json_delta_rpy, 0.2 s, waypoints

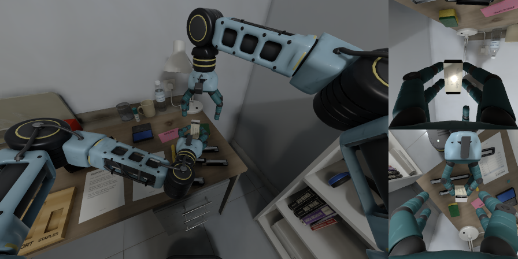R 504 -24 293, -3 1 -100, 18 98 0, 89, tips 18 -52 131, 19 54 131, -19 54 132, -19 -54 132. L 507 -2 193, 96 -18 -19, 18 98 1, 29, tips 19 22 131, 19 -23 131, -19 -22 131, -19 23 131. Base. Head 0 42. Camera 138 0 543, 74 0 -67, 0 -100 0

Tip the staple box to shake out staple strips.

{"right": {"position": {"x": -0.7, "y": 8.2, "z": -11.5}, "rotation": {"roll": -0.5, "pitch": 0.1, "yaw": 0.0}, "grip": 0.61, "thumb": {"thumb_x": 0.0, "thumb_y": 12.0, "thumb_z": 0.0}, "index": {"index_x": 0.0, "index_y": -11.0, "index_z": 0.0}, "middle": {"middle_x": 0.0, "middle_y": -11.0, "middle_z": 0.0}, "ring": {"ring_x": 0.0, "ring_y": 11.0, "ring_z": 0.0}}, "left": {"position": {"x": 0.0, "y": 0.0, "z": 0.1}, "grip": 0.13, "thumb": {"thumb_x": 0.0, "thumb_y": -5.0, "thumb_z": -1.3}, "index": {"index_x": 0.0, "index_y": 8.4, "index_z": -2.3}, "middle": {"middle_x": 0.0, "middle_y": 7.2, "middle_z": -2.0}, "ring": {"ring_x": 0.0, "ring_y": -7.8, "ring_z": -2.3}}, "head": {"pan": 0.1, "tilt": 0.0}}
